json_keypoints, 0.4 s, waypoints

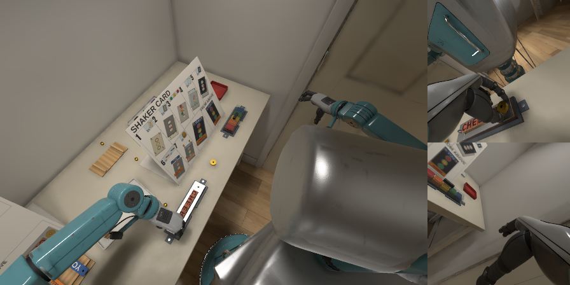R 398 -522 931, 29 -25 -92, 95 -7 32, 96, tips 15 -12 123, 21 106 124, 4 106 125. L 313 173 845, 0 0 -100, 73 68 0, 5, tips 0 -32 125, 30 -62 126, 7 -44 70. Base. Camera 167 146 1528, 43 -33 -84, -55 -83 4
{"right": {"points": [363.4, -491.8, 1041.4, 343.5, -518.0, 912.3, 453.2, -526.0, 949.0], "thumb": [15.1, -12.0, 123.1], "index": [21.2, 105.7, 124.2], "middle": [4.1, 106.4, 125.3]}, "left": {"points": [312.6, 172.2, 965.3, 322.0, 181.2, 845.4, 303.3, 163.9, 845.3], "thumb": [-0.4, -32.2, 124.6], "index": [30.3, -61.7, 125.7], "middle": [6.6, -43.6, 70.4]}, "base": [0.0, 0.0, 0.000]}

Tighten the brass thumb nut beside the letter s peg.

{"right": {"points": [363.4, -491.7, 1041.6, 343.4, -517.9, 912.5, 453.1, -525.9, 949.2], "thumb": [15.0, -12.0, 123.1], "index": [21.2, 105.6, 124.3], "middle": [4.0, 106.3, 125.3]}, "left": {"points": [312.6, 172.2, 965.4, 324.1, 183.2, 845.4, 301.2, 161.9, 845.4], "thumb": [16.5, -29.4, 123.6], "index": [14.9, -64.1, 124.6], "middle": [6.6, -43.6, 69.6]}, "base": [0.0, -0.1, 0.000]}
